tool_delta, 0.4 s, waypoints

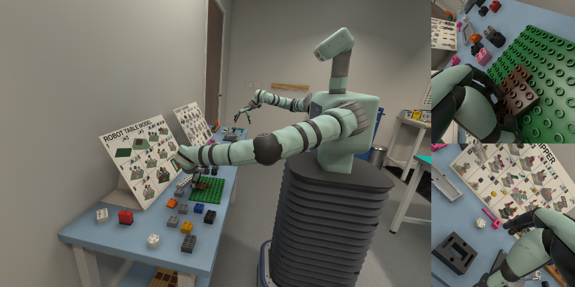R 197 301 1308, 0 100 0, -98 0 21, 81, tips 13 -10 103, 18 89 104, 3 90 105. L -61 464 748, 1 100 -2, -16 -2 -99, 17, tips 13 -18 90, 14 -58 92, 5 -37 57. Base. Camera 483, 2 33 94, 100 -5 0

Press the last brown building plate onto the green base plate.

R500500500t500500500i500500500m500500500 L500500503500500500497t500498499i501504498m500501499 B499500500
